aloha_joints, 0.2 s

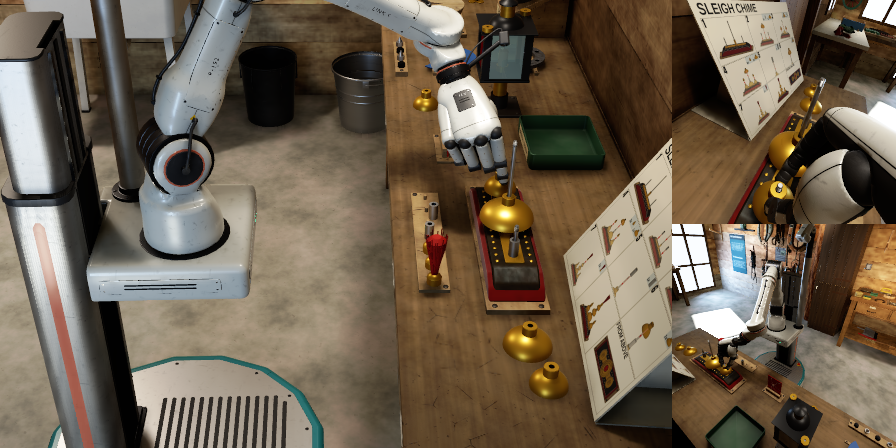R joints -23 20 101 -69 76 122, 665 73 109, 37 0 -93, 2 -100 0, 8, tips 22 45 176, 22 84 178, 10 65 89, -14 61 79, -31 59 72. Torso joints 440. Base. Camera 325 -1452 1040, 1 82 -57, 100 -2 -1
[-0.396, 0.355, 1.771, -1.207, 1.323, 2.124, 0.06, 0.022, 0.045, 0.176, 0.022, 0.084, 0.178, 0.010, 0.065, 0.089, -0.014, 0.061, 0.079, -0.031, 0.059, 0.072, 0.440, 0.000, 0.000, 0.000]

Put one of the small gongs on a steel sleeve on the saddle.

[-0.395, 0.355, 1.770, -1.206, 1.324, 2.123, 0.00, 0.024, 0.056, 0.173, 0.024, 0.074, 0.175, 0.009, 0.064, 0.089, -0.015, 0.061, 0.079, -0.030, 0.059, 0.072, 0.440, 0.000, 0.000, 0.000]
